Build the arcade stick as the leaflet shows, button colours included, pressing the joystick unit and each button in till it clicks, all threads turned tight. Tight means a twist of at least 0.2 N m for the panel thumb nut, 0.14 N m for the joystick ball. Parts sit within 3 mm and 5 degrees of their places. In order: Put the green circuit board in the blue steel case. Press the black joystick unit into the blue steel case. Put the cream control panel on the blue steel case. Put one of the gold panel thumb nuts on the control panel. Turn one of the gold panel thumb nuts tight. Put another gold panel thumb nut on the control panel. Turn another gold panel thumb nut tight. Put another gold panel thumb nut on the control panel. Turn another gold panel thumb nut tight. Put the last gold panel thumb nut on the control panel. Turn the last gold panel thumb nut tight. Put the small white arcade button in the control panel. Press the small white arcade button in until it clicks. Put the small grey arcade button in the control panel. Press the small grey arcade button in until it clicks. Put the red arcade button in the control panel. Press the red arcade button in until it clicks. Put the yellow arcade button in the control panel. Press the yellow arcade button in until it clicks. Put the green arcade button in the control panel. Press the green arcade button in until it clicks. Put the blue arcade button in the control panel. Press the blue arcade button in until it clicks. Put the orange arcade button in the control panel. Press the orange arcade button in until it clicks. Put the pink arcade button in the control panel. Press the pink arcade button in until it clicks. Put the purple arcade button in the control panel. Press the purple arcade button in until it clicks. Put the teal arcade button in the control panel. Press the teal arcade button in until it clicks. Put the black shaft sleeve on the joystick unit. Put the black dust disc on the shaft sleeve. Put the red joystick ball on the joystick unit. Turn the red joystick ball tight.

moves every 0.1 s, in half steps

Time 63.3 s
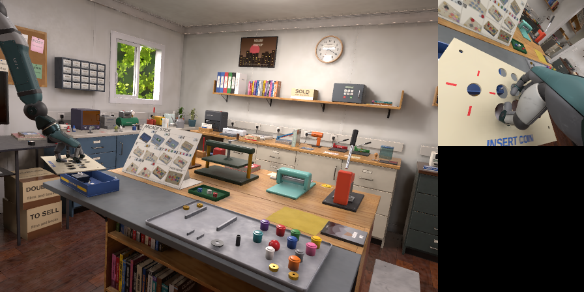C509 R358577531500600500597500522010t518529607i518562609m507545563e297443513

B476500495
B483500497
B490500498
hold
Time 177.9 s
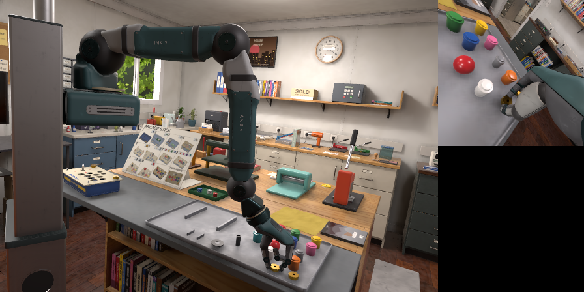C509 R549606430500600500598500482008t515530624i515563625m506543572e505467435

R500496500m500500497
R500480500m500500497
R499456502m500500497
R494432507
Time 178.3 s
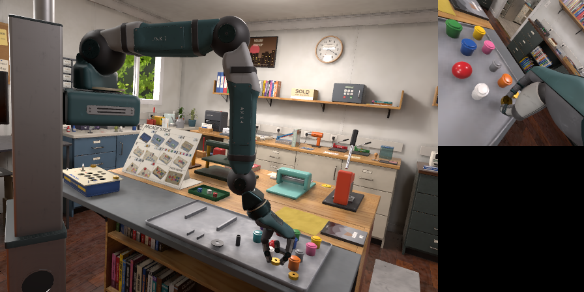C509 R549600430500600500598500482008t515530624i515563625m506544568e505462435

R485418514500498500500m500500497
R464430537500492500500
R442450560500488500500m500500497
R430474575499484502500
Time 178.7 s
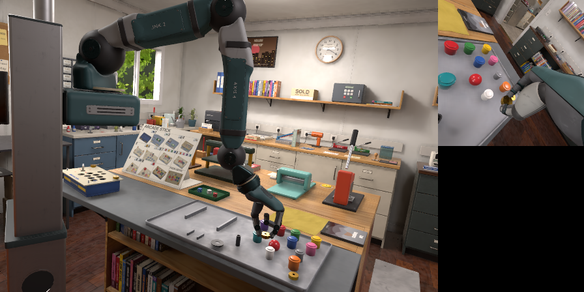C509 R542587437500600500599500486008t515530624i515563625m507544565e501447439

R426490580499482502500
R425498582500480500500m500501499
R425498584502480501500
R422498585502478501500
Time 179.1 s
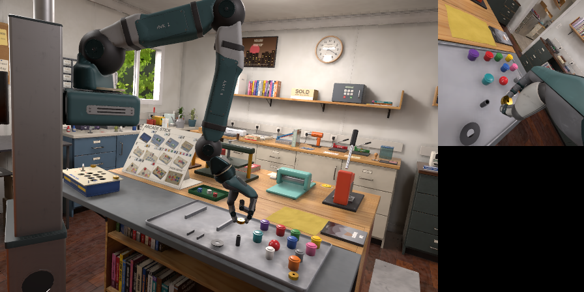C509 R524585456500600500600500503008t515530624i515563625m507544563e501445450

R423498583500476500500
R423500583500474500500
R423500583501472502500
R422498585501470502500
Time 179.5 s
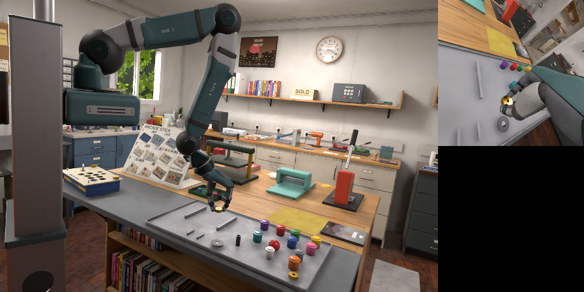C509 R507585473500600499597500523008t515530624i515563625m507544563e500446466

R422498585502468501500
R422498585502466501500
R423498583502464501500
R423498583500462500500
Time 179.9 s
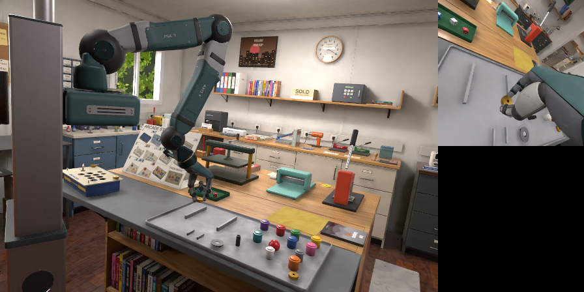C509 R490584490500600499588500547008t515530624i515563625m507544563e495448485

R423498581502462501500
R423498581502462501500
R426498580502462501500
R426498578502462501500
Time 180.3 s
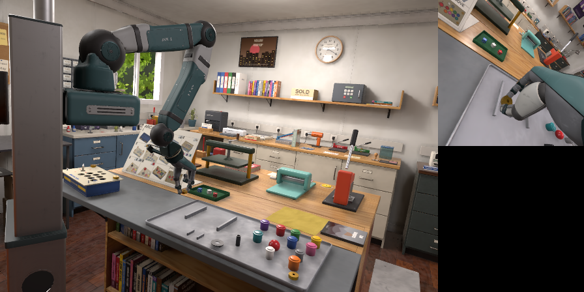C509 R475584506500600500571500570008t515530624i515563625m507544563e482449504

R426498578501462502500
R424498580499462502500
R421498583502462501500
R420496585502462501500
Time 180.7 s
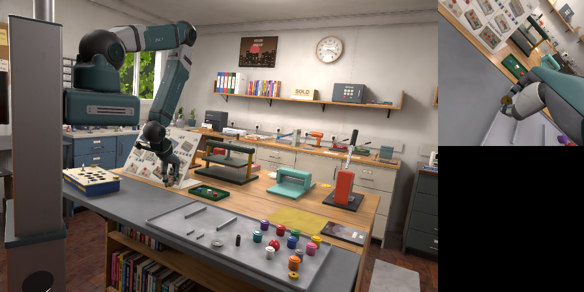C509 R459583523500600500549500587008t515530624i515563625m507544563e464447519

R419496582500464500500
R416496579501466502500
R411496575501466502500
R408496571500466500500
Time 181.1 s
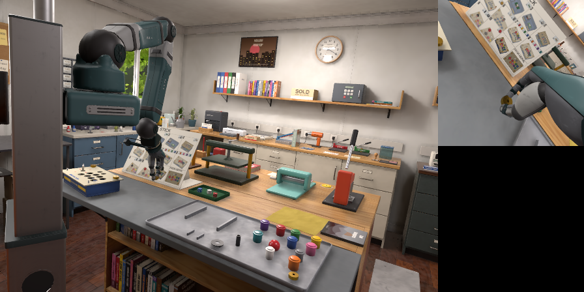C509 R444583537500600500528500596008t515530624i515563625m507544563e444444526

R407496568500468500500
R402496562501470502500
R399496557501470502500
R397496551502472501500
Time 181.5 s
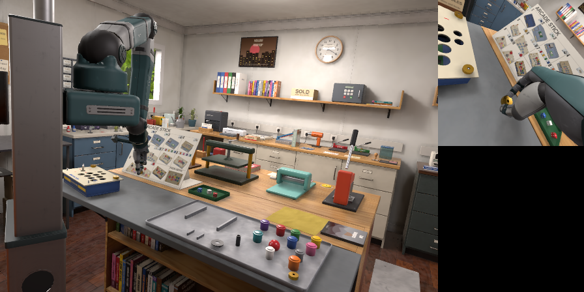C509 R424582550500600500505500600008t515530624i515563625m507544563e426442528

R394496548502472501500
R392496541499472502500
R389496536499474502500
R388494531501474502500
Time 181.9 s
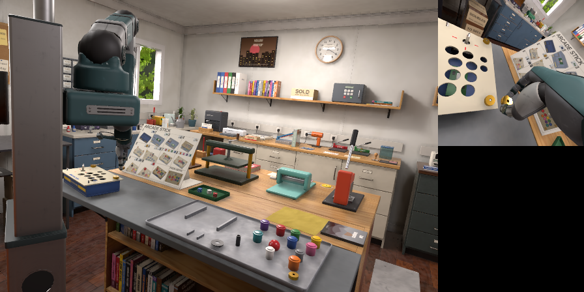C509 R401582559500600500485500599008t515530624i515563625m507544563e410441527

R389494527502474501500
R390496526500476500500
R387496522499478502500
R387496522499480502500
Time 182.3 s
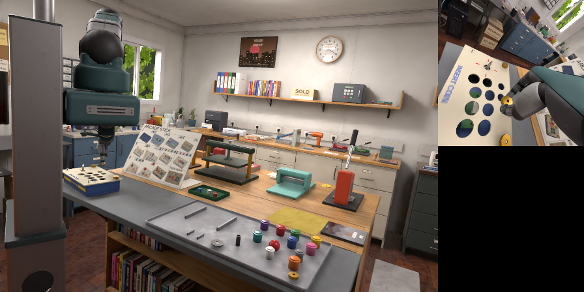C509 R375581565500600500465500594008t515530624i515563625m507544563e396441524

R389496523500480500500
R391496522502480501500
R389494521502482501500
R391496522499484502500
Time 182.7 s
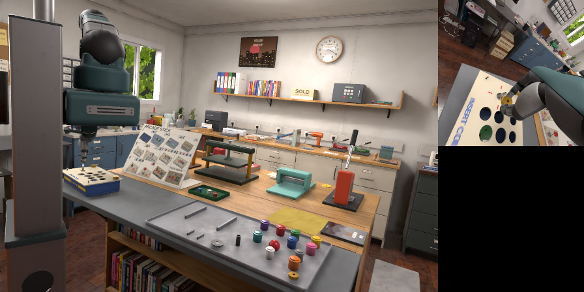C509 R355580570500600500453500588008t515530624i515563625m507544563e385444520

R398500520500484500500
R416510516502488501500
R436520512501492502500
R460532507
